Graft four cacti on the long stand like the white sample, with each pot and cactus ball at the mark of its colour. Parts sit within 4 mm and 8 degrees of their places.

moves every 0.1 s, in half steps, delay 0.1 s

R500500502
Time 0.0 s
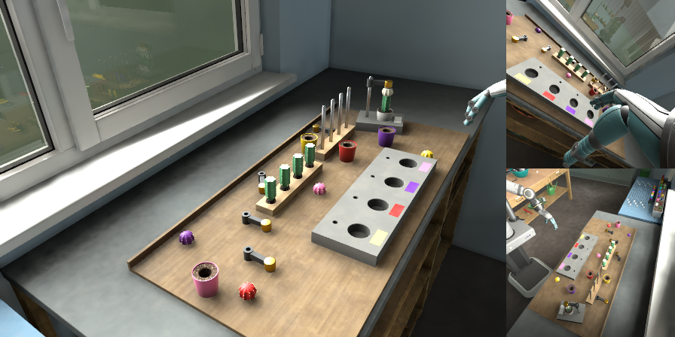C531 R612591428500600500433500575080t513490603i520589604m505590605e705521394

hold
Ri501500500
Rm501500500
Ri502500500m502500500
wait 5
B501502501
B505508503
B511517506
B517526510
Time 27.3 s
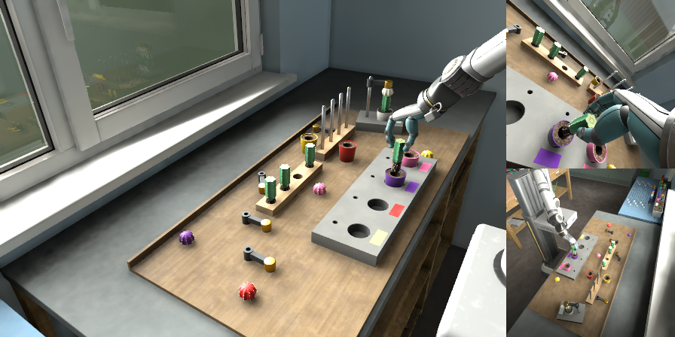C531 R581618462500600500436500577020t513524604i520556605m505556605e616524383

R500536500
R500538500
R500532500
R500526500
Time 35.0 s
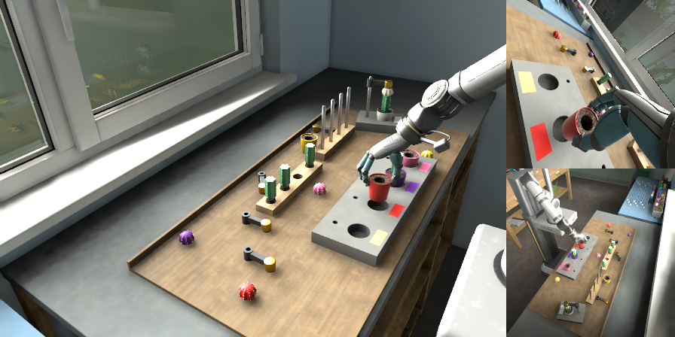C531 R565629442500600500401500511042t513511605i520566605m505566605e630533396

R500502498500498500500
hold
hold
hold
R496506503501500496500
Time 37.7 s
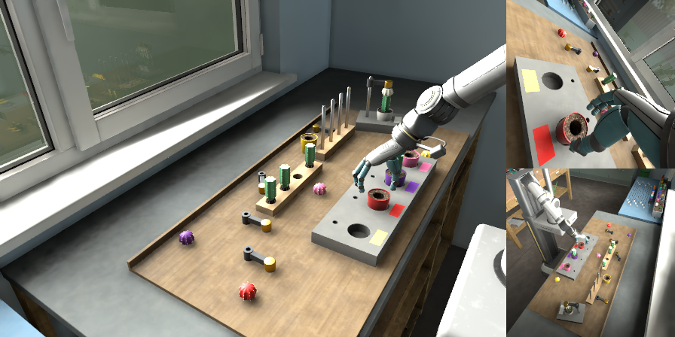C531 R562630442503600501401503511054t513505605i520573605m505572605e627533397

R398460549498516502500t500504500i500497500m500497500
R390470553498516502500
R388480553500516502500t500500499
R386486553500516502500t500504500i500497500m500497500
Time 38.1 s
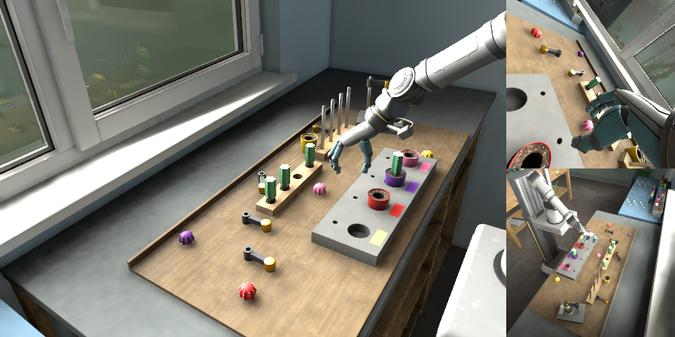C531 R547622449502600500402502519044t513510605i520567605m505567605e617532399

R386492551500516502500t500501500i500499500m500499500
R388494551500516502500t500503500i500498500m500499500
R394500550500514502500t500501500i500501500m500501500
R405506545502512502500t499500500
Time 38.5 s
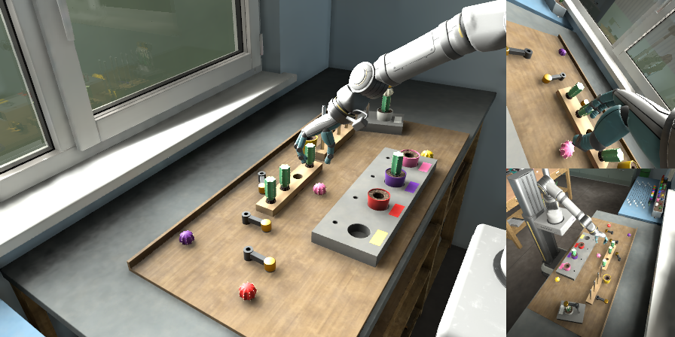C531 R528620457501600500404501528041t513512605i520566605m505565605e603536406

R427514535502510502500t500499500
R450518524502508502500
R474514513
hold
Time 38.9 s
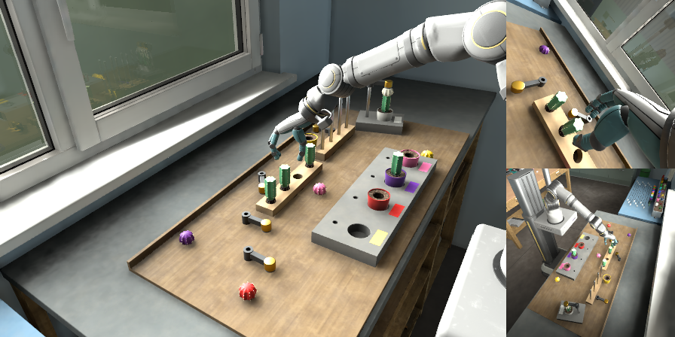C531 R514622463501600500406500534042t513512605i520566605m505566605e592542410

hold
hold
R498516502t500503500i500497500m500497500
R499532504t500505500i500495500m500495500
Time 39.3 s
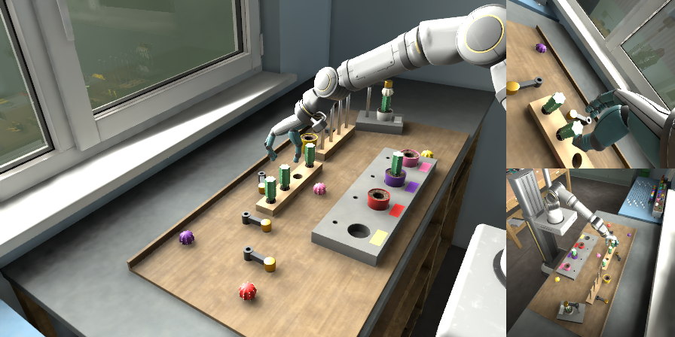C531 R513623464500600500406500535042t513512605i520566605m505566605e591543410

R499546504t500505500i500495500m500495500
R499548504t500507500i500493500m500494500
R500540502t500511500m500495500
R500530500i500495500m500495500
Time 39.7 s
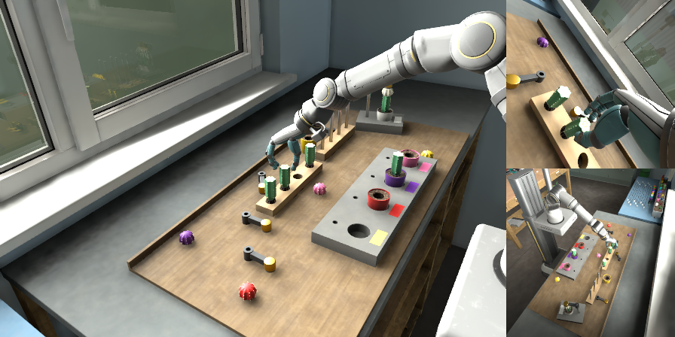C531 R512630465500600500406500535029t513518605i520560605m505560605e590546412

R500516500t500504500i500495500m500495500
Rt500499500i500499500m500499500
R500504500498500500500t500504498i499498499m500498499
Rt501510497i499498499m500497498
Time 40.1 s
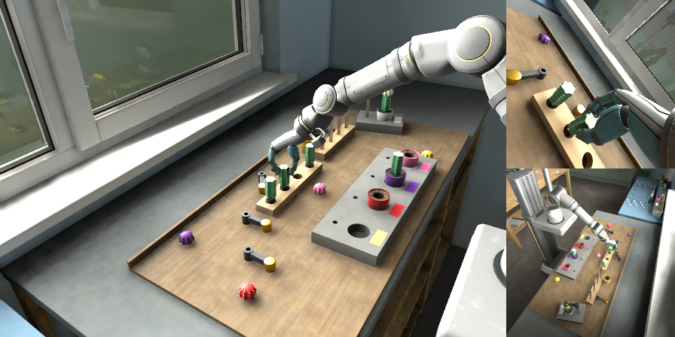C531 R512633465500600501406500535022t513522605i520556605m505556606e590548414

Rt501512497i499496499m500496498
hold
Ri499495499
R500498500t501509498m500495499
R500486500
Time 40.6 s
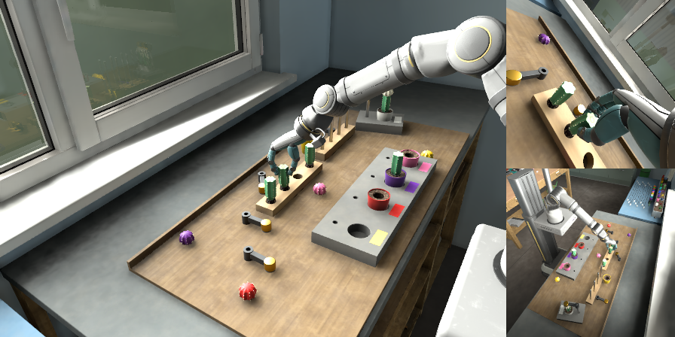C531 R512633465500600500406500535019t513525604i520557605m505556605e590548414

R502470500
R506444499500498500500
R517426493500496500500
R545422479500492500500
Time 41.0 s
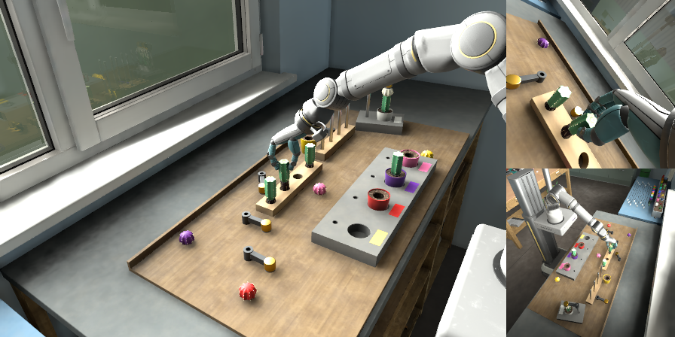C531 R513628464500600500406500534019t513524604i520556605m505556605e591546413

R577432464500488500500
R602450451500484500500
R616464446500484500500
R619476444500484500500
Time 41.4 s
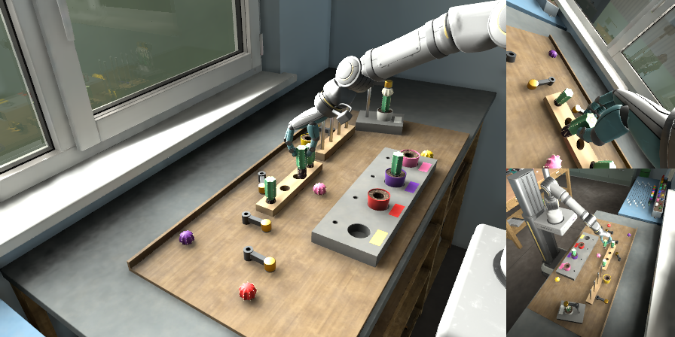C531 R525617459499600500404499528019t513524604i520556605m505556605e601537407

R621484441500484498500
R623490441498482498500
R621496441498482498500
R613502445498484500500
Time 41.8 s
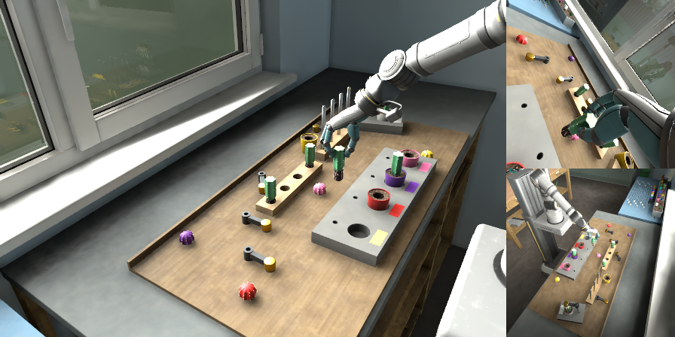C531 R546614449500600501402500519019t513524604i520556605m505556605e614529396

R602508451498486500500
R580514462498488500500
R556518473
R530514486500494498500
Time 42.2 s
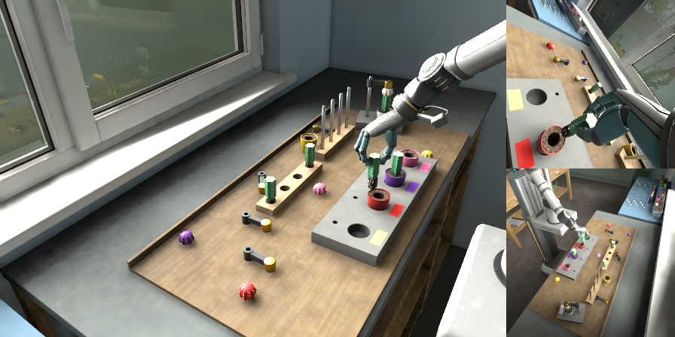C531 R562615441499600500401499511019t513524604i520556605m505556605e621526386

R513508493500498498500
hold
hold
hold
R502508500
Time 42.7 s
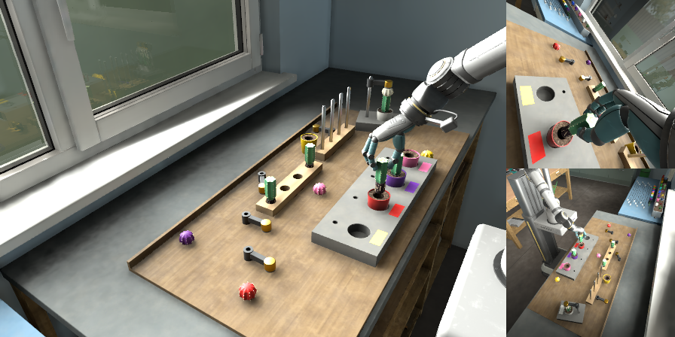C531 R564617440500600500400500509019t513524604i520556605m505556605e622525384

R502518500t500509497i500495499
R502528500
R502534502
R500536500
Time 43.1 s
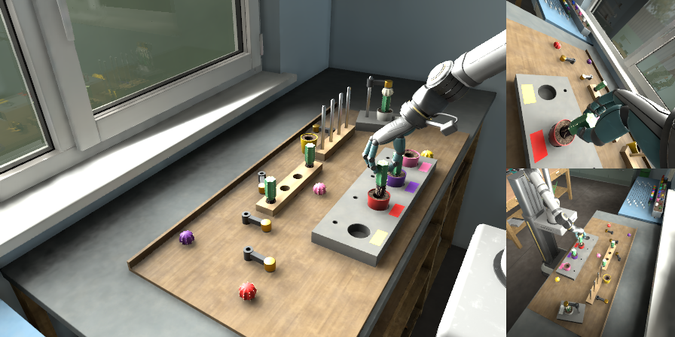C531 R565619440500600500400500510019t513524604i520556605m506556605e623526386

R500536502
R498530500
R498520500
R500512500
